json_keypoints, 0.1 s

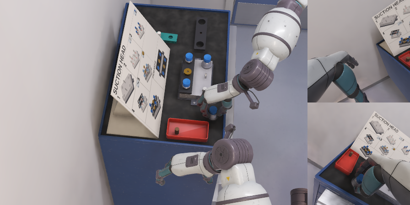R 590 -211 998, 3 0 -100, 100 -4 3, 22, tips 21 37 153, 34 79 155, 9 79 154. L 683 124 1140, 0 0 -100, -100 0 0, 119, tips 22 14 152, 30 -130 154, 6 -130 154. Base. Camera 709 729 2489, 6 -54 -84, -100 -8 -2
{"right": {"points": [586.1, -210.8, 1118.3, 569.0, -210.5, 997.7, 610.5, -212.2, 999.0], "thumb": [21.2, 37.2, 152.7], "index": [33.7, 79.4, 155.0], "middle": [9.1, 78.9, 154.0]}, "left": {"points": [683.2, 123.7, 1259.8, 613.6, 123.6, 1139.9, 752.6, 123.7, 1139.7], "thumb": [21.5, 13.6, 151.9], "index": [29.9, -129.6, 153.6], "middle": [5.8, -130.1, 154.5]}, "base": [0.0, 0.0, 0.000]}

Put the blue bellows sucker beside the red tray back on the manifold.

{"right": {"points": [592.9, -230.7, 1150.3, 583.8, -230.8, 1029.9, 609.6, -231.8, 1030.8], "thumb": [22.2, 48.2, 149.7], "index": [32.7, 71.4, 152.0], "middle": [9.1, 74.7, 152.8]}, "left": {"points": [682.7, 123.8, 1260.4, 613.1, 123.7, 1140.5, 752.1, 123.9, 1140.4]}, "base": [0.0, -0.1, 0.000]}
